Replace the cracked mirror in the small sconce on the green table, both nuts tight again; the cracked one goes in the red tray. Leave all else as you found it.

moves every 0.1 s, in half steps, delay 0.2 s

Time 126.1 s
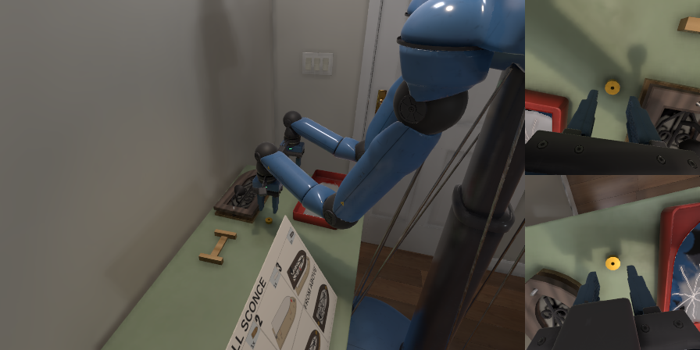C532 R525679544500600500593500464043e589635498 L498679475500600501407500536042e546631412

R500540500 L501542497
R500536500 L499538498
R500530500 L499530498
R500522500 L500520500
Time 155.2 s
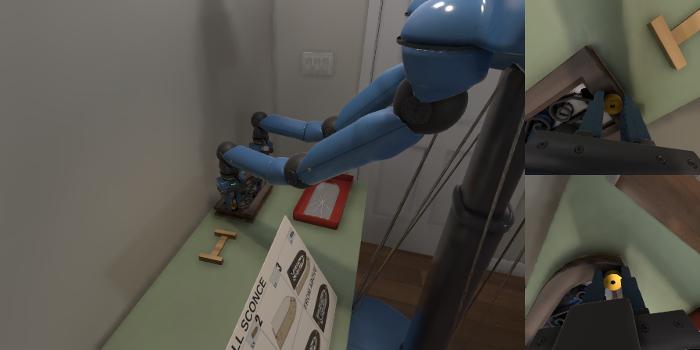C532 R492681553500600500590500544026e561617512 L465681485500600500410500456026e522610429

hold
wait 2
R502500499500534500500 L500498500500534500500
R502500499500568500500 L500498500500568500500
R501500497500588500500 L500498500500588500500
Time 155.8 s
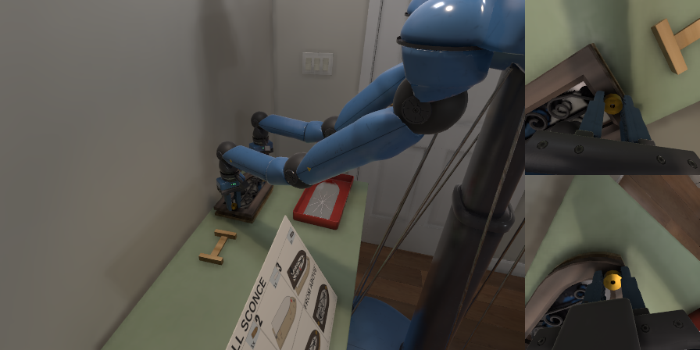C532 R492681553500600500588500547026e561617512 L465681485500600500411500454026e522609429

R501500497500600500500 L500498500500598500500
R501500497500604500500 L500498500500604500500
R501500497500604500500 L500498500500606500500
R501500497500604500500 L500498500500604500500
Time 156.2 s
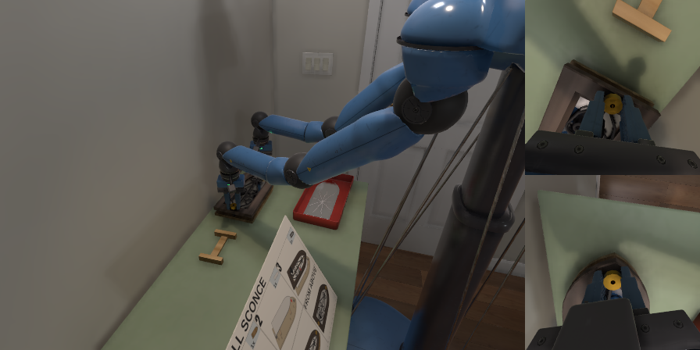C532 R493681554500600500599500486026e561617512 L465681485500600500401500514026e522610429

R499500498500602500510 L500498500500602500510
R499500498498594501505 L500498500500594500505
R499500498498572501500 L500498500500572500500
R499500498500510500500 L500498500500512500500
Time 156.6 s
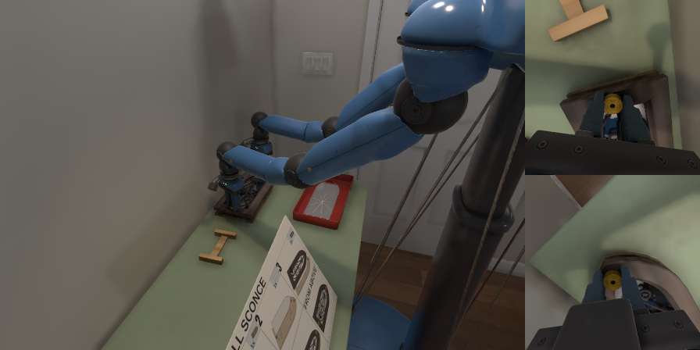C532 R493681553500600500559500420026e561617512 L466681485500600500441500581026e522610429

R500500500500448500500 L502498499500448500500
R500498500500412500500 L501500497500410500500
R500498500500396500500 L502502499500396500500
R500498500500390500500 L502500499499392498500
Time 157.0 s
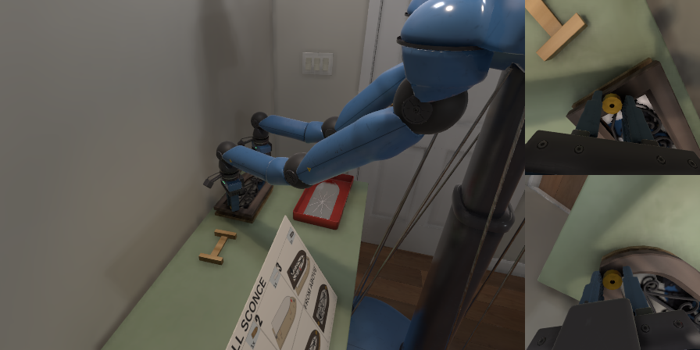C532 R493681553500600500550500413031e561617512 L465681485500600500451499587031e522610429

R500498500500390500500 L500500500499390498500
R500498500500390500500 L500500500500390500500
R500500500500392500490 L500498500500392500490
R500500500500402500500 L502498499500402500500
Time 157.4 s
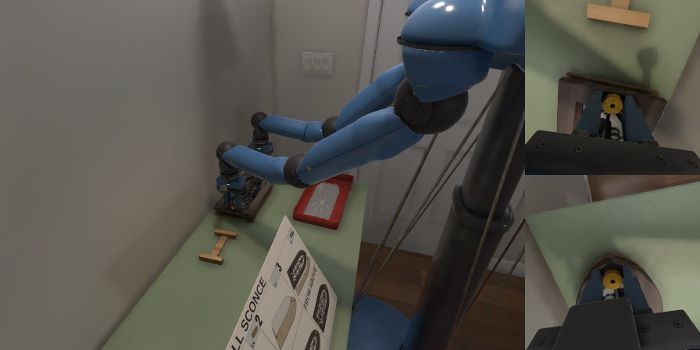C532 R493681553500600500597500477031e561617512 L465681485500600500403500524031e521609429

R500498500500424500500 L500498500500424500500
R500498500500486500500 L500500500500486500500
R500498500500552500500 L500500500500552500500
R500498500500590500494 L500500500500590500500
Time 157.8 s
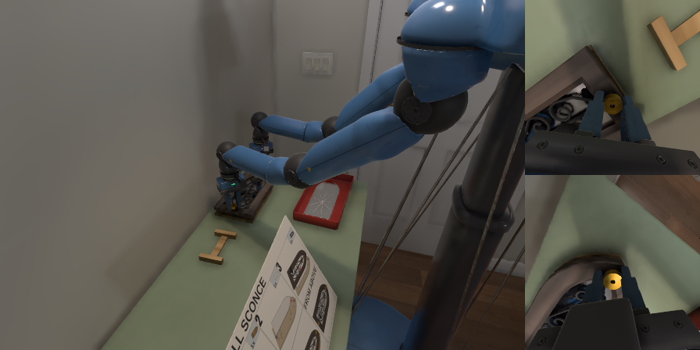C532 R493681553500600500588500547026e561617512 L466681485500600500411500454026e522609429

R500498500500604500500 L500500500500604500494
R500498500500608500500 L500500500500608500500
R500498500500610500500 L500500500500610500500
R500498500500610500500 L500500500500610500500
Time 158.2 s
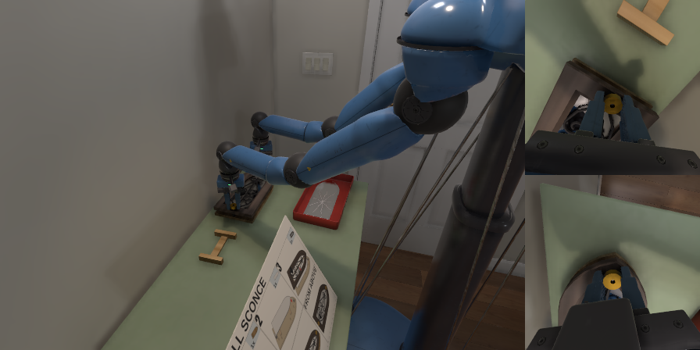C532 R492681553500600500600500492026e561617512 L465681485500600500400500509025e522609429

R500498500500608500510 L500500500500608500510
R500498500500598500505 L500500500500598500505
R500498500500576500500 L500500500500576500500
R500498500500516500500 L502500499500514500500
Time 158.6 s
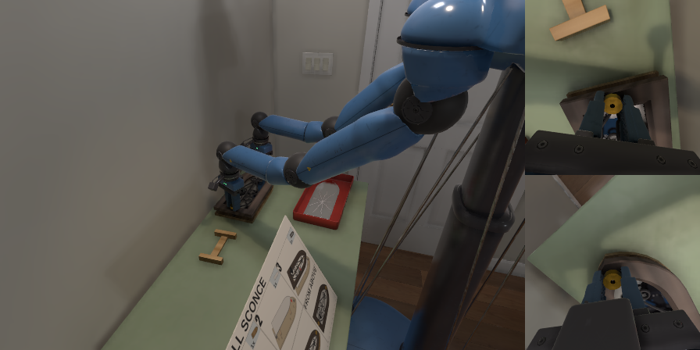C532 R492681553500600500561500421026e561617512 L465681485500600500440500580025e522609429

R500498500500452500500 L502500499500452500500
R502500499500414500500 L500500500500416500500
R502500499500400500500 L500500500500400500500
R502500499500396500500 L500500500500396500500
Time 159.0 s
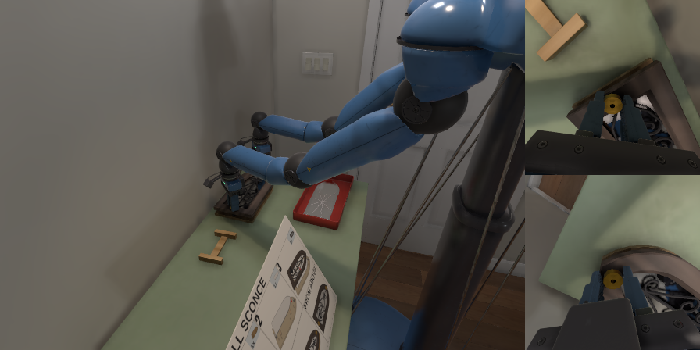C532 R492681553500600500549500413031e561617512 L465681485500600500451500587025e522609429

R500500500500396500500 L502498499500396500500
R500500500500396500500 L502498499500396500500
R500498500500398500490 L500500500500396500490
R502498499500406500500 L500500500500406500500
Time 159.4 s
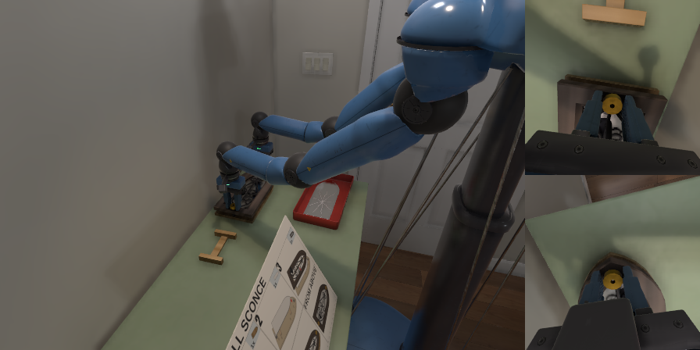C532 R492681553500600500596500472031e561617512 L465681485500600500404500529030e522609429

R500500500500422500500 L500500500500422500500
R500500500500454500500 L500500500500454500500
L500500500500484500495
R500500500500498500494
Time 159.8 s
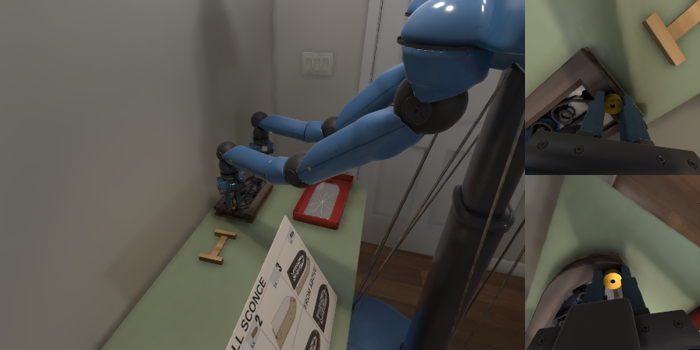C532 R493681553500600500591500540026e561617512 L466681485500600500408500460024e522609429

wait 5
L500502500
hold
hold
R500502500500534500500 L500502500500534500500
R500502500500568500500 L500504500500568500500
R500502500500588500500 L500504500500588500500
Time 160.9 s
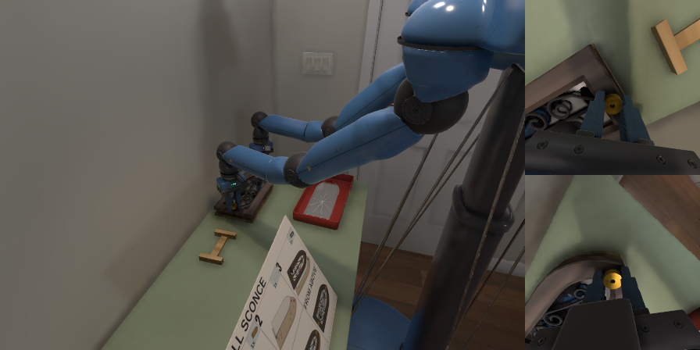C532 R493681553500600500588500547026e561617512 L466681485500600500411500454024e522609429

R500502500500600500500 L500504500500600500500
R500502500500604500500 L500504500500606500500
R500502500500604500500 L500504500500606500500
R500502500500604500500 L500504500500604500500
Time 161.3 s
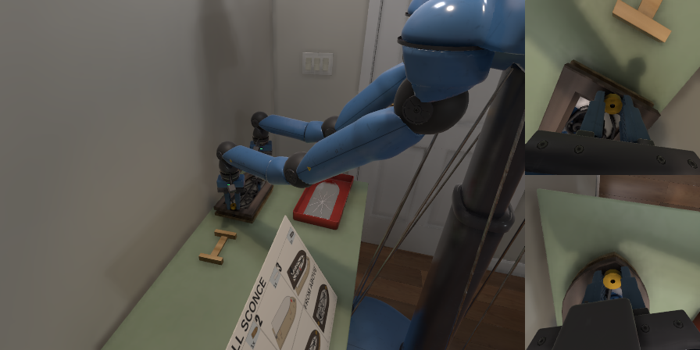C532 R492681553500600500599500486026e561617512 L465681485500600500401500514024e522609429

R500502500500604500510 L500504500500604500510
R500502500500594500505 L500504500500594500507
R500502500500572500500 L500504500500574500500
R500500500500512500500 L500502500500512500500
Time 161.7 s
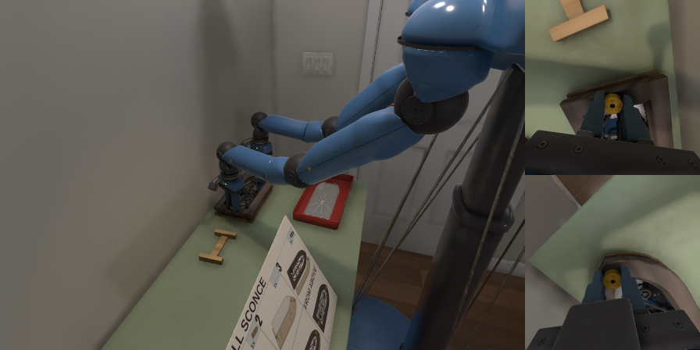C532 R492681553500600500559500419026e561617512 L465681485500600500441500581024e522609429

R500500500500448500500 L500498500500448500500
R500498500500410500500 L500498500500410500500
R500498500500396500500 L502500499500396500500
R500498500500392500500 L502500499500392500500
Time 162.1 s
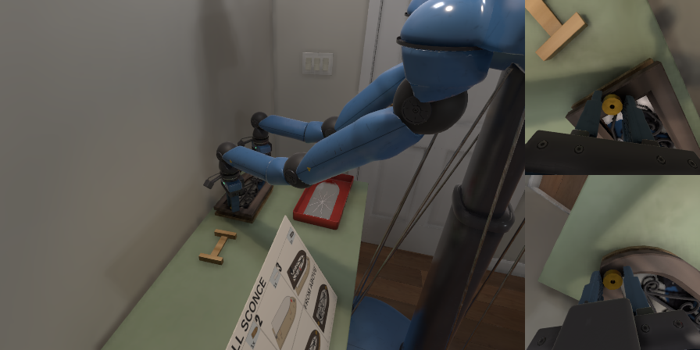C532 R492682553500600500550500413031e561617512 L465682485500600500450500587031e522609429

R500500500500390500500 L500500500500390500500
R500500500500390500500 L500498500500390500500
R500500500500392500490 L500498500500392500489
R500498500500402500500 L500500500500402500500
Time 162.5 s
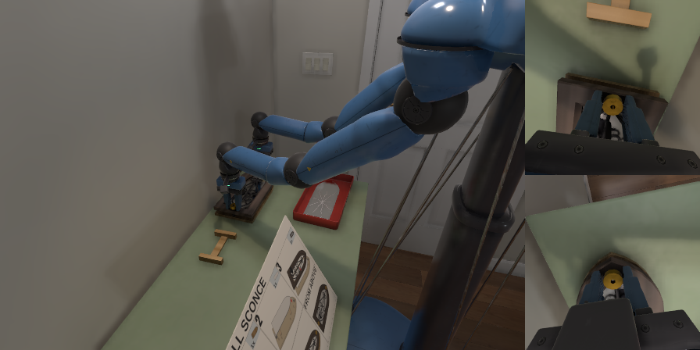C532 R492681553500600500597500477031e561617512 L466682485500600500403500523031e522609429

R500498500500424500500 L500500500500424500500
R500500500500486500500 L500500500500486500500
R500500500500552500500 L499498498500552500500
R499500498500590500500 L500498500500590500500
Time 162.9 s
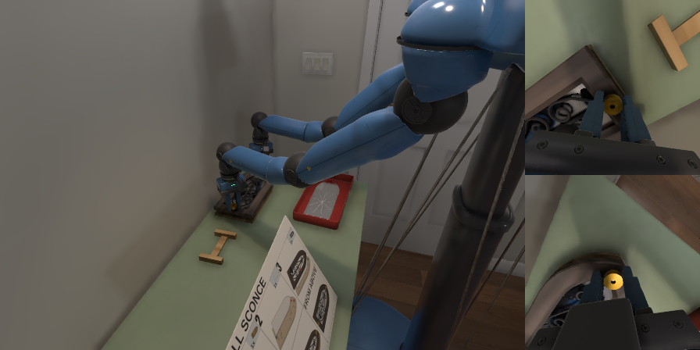C532 R492681553500600500589500546031e561617512 L465682485500600500411500454025e522609429

R499500498500604500500 L500498500500604500500
R499500498500608500494 L500498500500608500500
R499500498500610500500 L500498500500610500500
R499500498500610500500 L500498500500610500500
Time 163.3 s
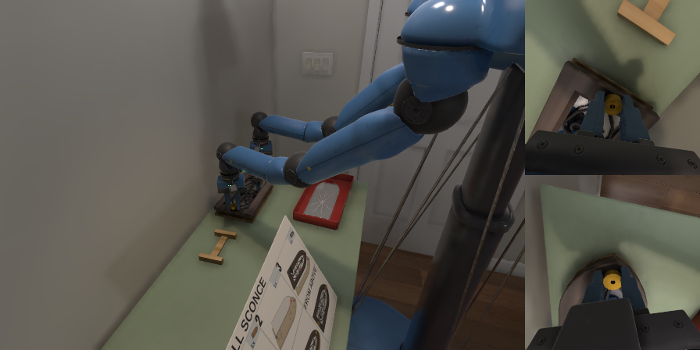C532 R493681553500600500600500491026e561617512 L466682485500600500400500509024e522609429

R499500498500608500510 L500498500500608500510
R499500498500598500505 L500498500500598500507
R499500498500578500500 L500498500500578500500
R499500498500516500500 L499498498500516500500
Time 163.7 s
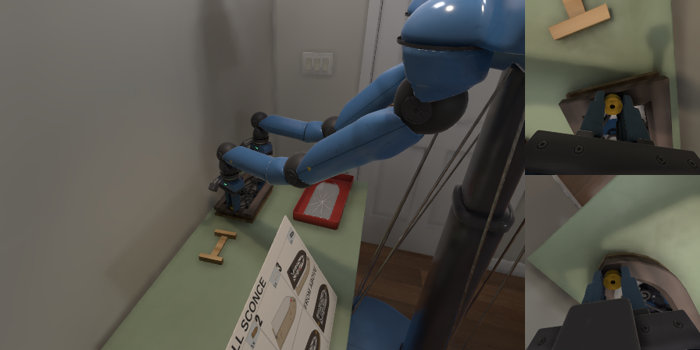C532 R493681553500600500569500427026e561617512 L466682485500600500432500573024e522609429

R500500500500452500500 L499498498500452500500
R500498500500414500500 L502500499500414500500
R500498500500400500500 L502500499500400500500
R500500500500396500500 L502500499500396500500
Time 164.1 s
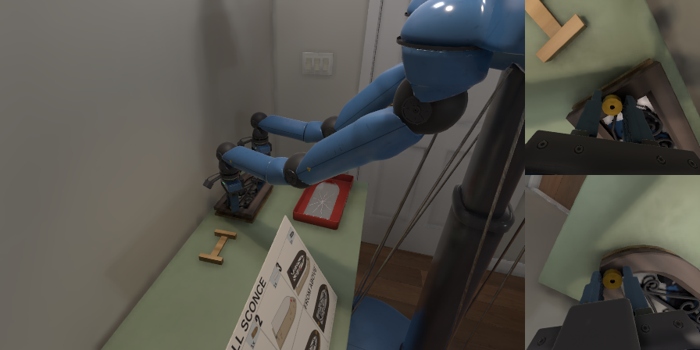C532 R492682553500600500549500413031e560617512 L465681485500600500452500588031e522609429

R500500500500396500500 L500500500500396500500
R500498500500396500500 L500500500500396500500
R502498499500396500490 L500500500502396499489
R502500499500406500500 L502500499502406499500
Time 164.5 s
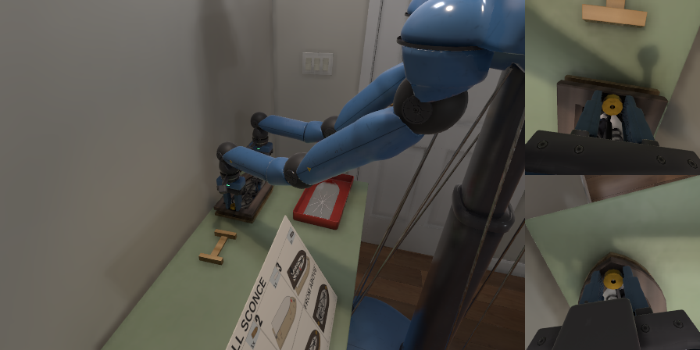C532 R492682553500600500596500472031e560617512 L465682485500600500404500529031e522609429

R500500500500422500500 L502498499500422500500
R500500500500454500500 L500498500500454500500
hold
R500498500500498500500 L500500500500498500500
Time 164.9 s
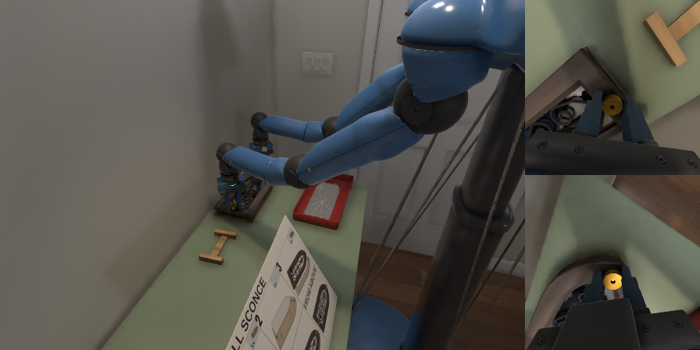C532 R492682553500600500591500541027e561617512 L466682485500600500408500460025e522610429

R500498500500500500494 L500500500500500500495
hold
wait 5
R498496501500534500500 L498500501500534500500
R498496501500568500500 L498500501500568500500
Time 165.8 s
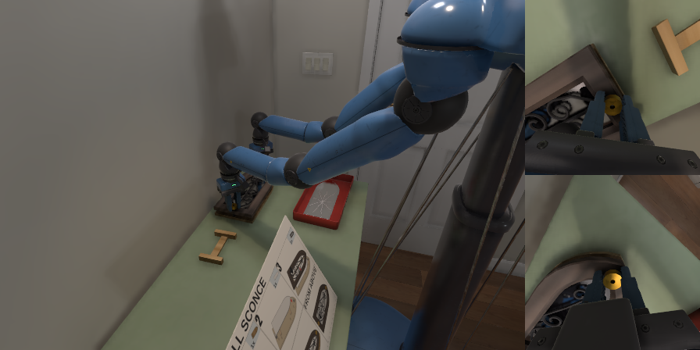C532 R492682553500600500588500547026e561617512 L466682485500600500411500454024e522610429

R498496501500588500500 L498500501500588500500
R500496500500600500500 L498500501500600500500
R500496500500604500500 L498500501500606500500
R501496502500604500500 L500500500500606500500
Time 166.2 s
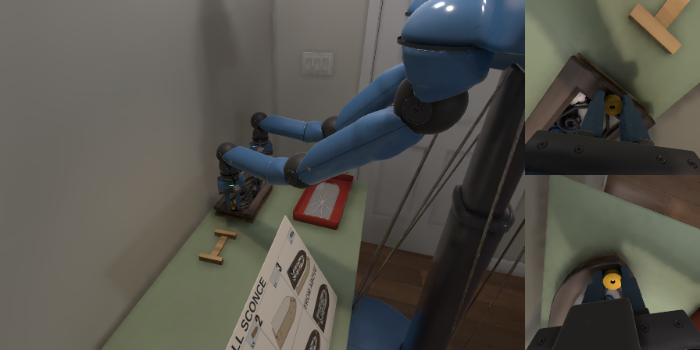C532 R492682553500600500600500506026e560617512 L465682485500600500400500494024e522609429

R501496502500604500500 L500500500500606500500
R501496502500604500510 L500500500500604500510
R501496502500594500505 L500500500500594500507
R500496500500572500500 L500500500500572500500
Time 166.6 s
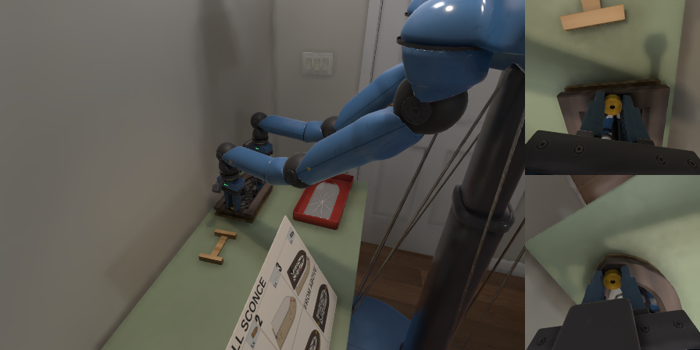C532 R492682553500600500574500433026e560617512 L465682485500600500427500568024e522609429

R500496500500512500500 L500500500500510500500
R500496500500448500500 L500500500500448500500
R502500499500410500500 L500498500500412500500
R502502499500396500500 L500498500500396500500
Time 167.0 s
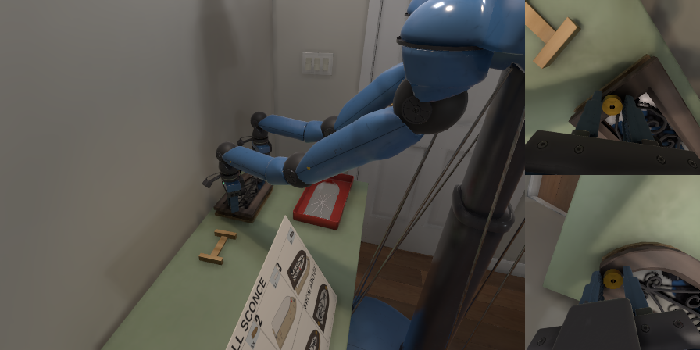C532 R492681553500600500537500407031e560617512 L465682485500600500463500593031e521609429

R502502499500392500500 L502500499500390500500
R502500499500390500500 L502500499500390500500
R502498499500390500500 L500498500500390500500
R500498500500392500490 L500498500500392500489
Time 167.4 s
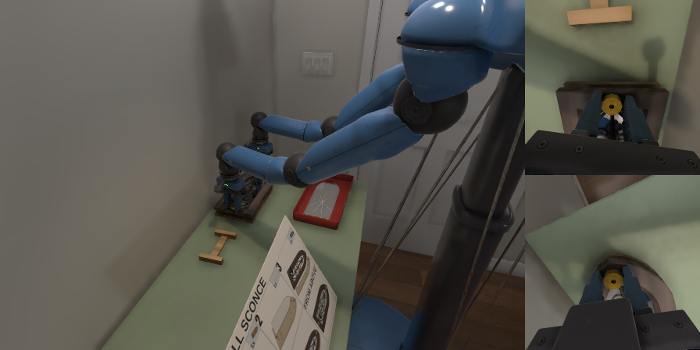C532 R492681553500600500590500457031e561617512 L465682485500600500410500543031e521609429

R500500500500402500500 L500500500500402500500
R500500500500424500500 L502500499500424500500
R500500500500486500500 L500500500500486500500
R500498500500552500500 L500500500500552500500
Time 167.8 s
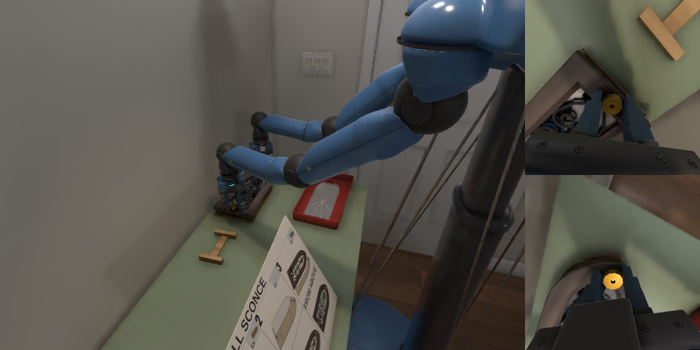C532 R492681553500600500596500527031e561617512 L465682485500600500404500473031e521609429

R500498500500590500500 L500500500500590500500
R500498500500604500500 L500500500500604500500
R500498500500608500494 L500500500500608500500
R500498500500610500500 L500500500500610500500
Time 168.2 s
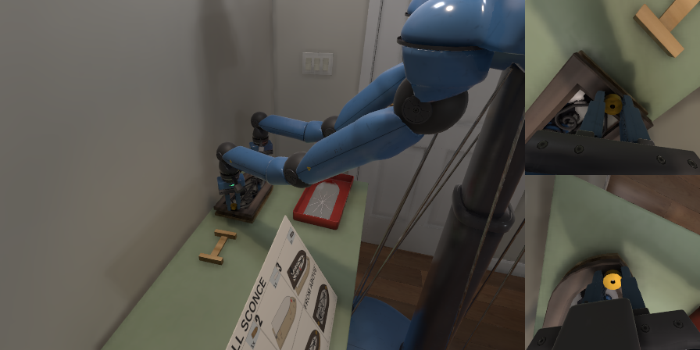C532 R492681553500600500599500512026e561617512 L465682485500600500401500489024e521609429

R500498500500610500500 L499500498500610500500
R500498500500608500510 L499500498500608500510
R500498500500598500505 L499500498500598500507
R500498500500576500500 L500500500500578500500
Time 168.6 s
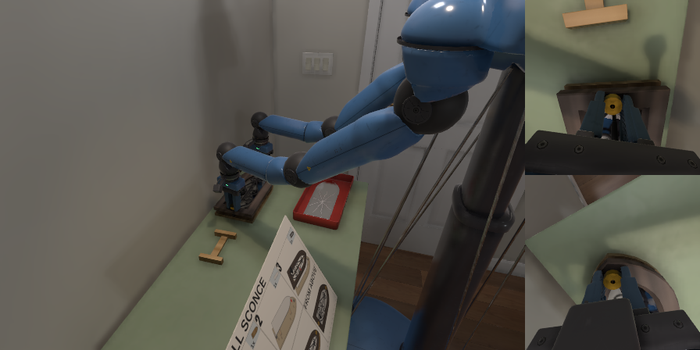C532 R492682553500600500575500434026e561617512 L466682485500600500425500566024e521609429

R500498500500516500500 L500500500500516500500
R500498500500452500500 L500498500500452500500
R500500500500414500500 L500498500500414500500
R500500500500400500500 L500498500500400500500
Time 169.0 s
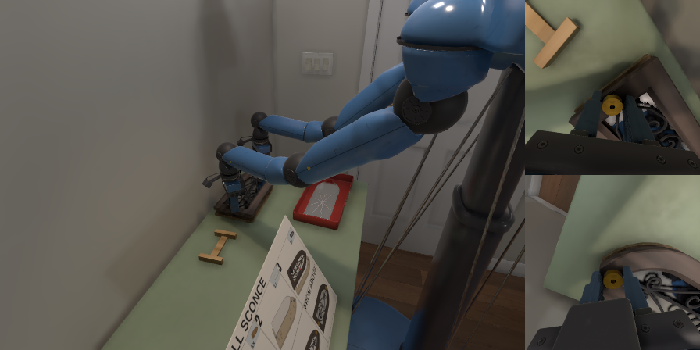C532 R492681553500600500537500407031e561617512 L465682485500600500464500593031e521609429

R502500499500396500500 L500500500500396500500
R502500499500396500500 L500500500500396500500
R500500500500396500500 L502498499500396500500
R500498500500398500490 L502498499500398500489
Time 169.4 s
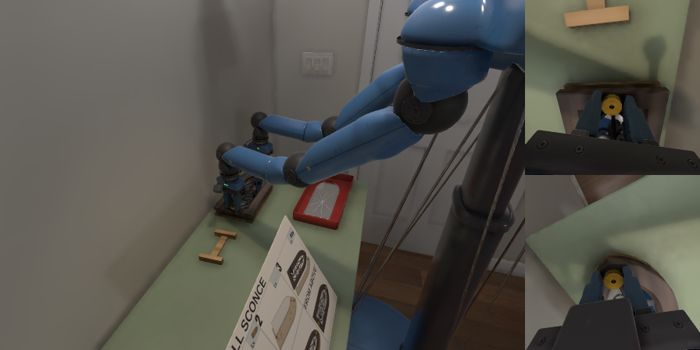C532 R492681553500600500589500454031e561617512 L465682485500600500412500547031e521609429

R500498500500406500500 L500500500500406500500
R502500499500422500500 L500500500500422500500
R500500500500454500500 L500500500500454500500
R500500500500484500500 L500500500500484500500
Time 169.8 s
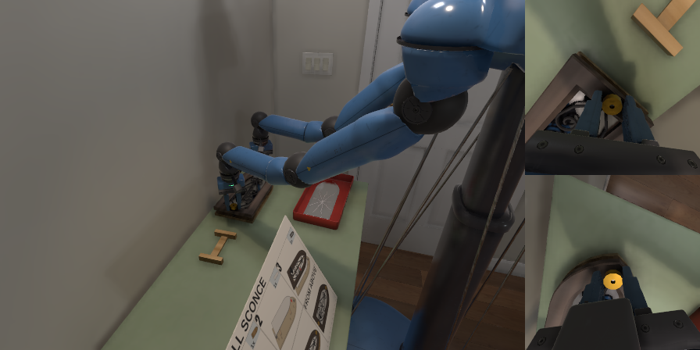C532 R492681553500600500596500527027e561617512 L465682485500600500404500473031e521609429

R500500500500498500494
hold
L500500500500500500496
hold
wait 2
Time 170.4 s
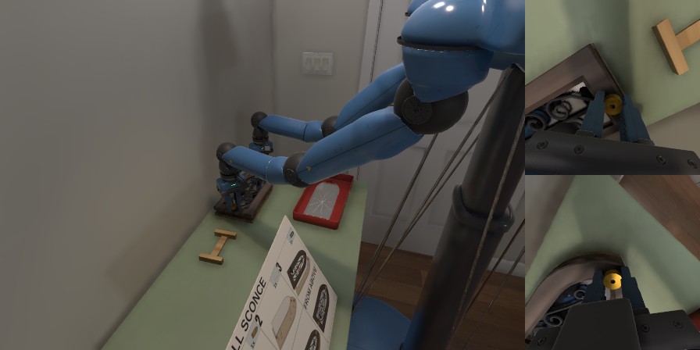C532 R492681553500600500588500547026e561617512 L465682485500600500412500453024e521609429

hold
R502502499
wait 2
R502502499500532500490 L500498500500526500490
R500502500500568500500 L500498500500552500500
R500502500500590500500 L500498500500566500500
R500502500500600500500 L500498500500574500500
R500502500500606500500 L500498500500578500500
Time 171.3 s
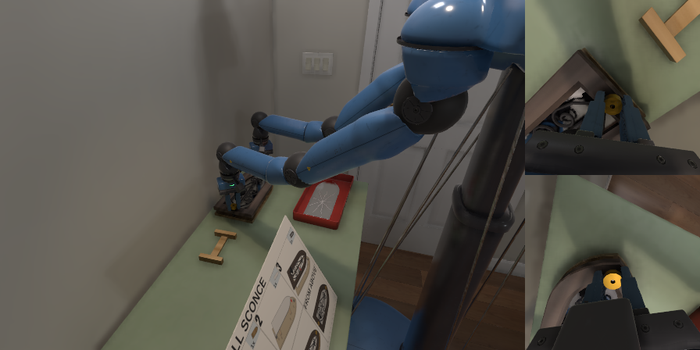C532 R492681553500600500599500515026e561617512 L465682485500600500403500477024e521609429

R500502500500606500500 L500498500500578500500
R500502500500606500500 L500498500500578500500
R500502500500604500510 L500498500500578500510
R500502500500594500505 L500498500500570500507
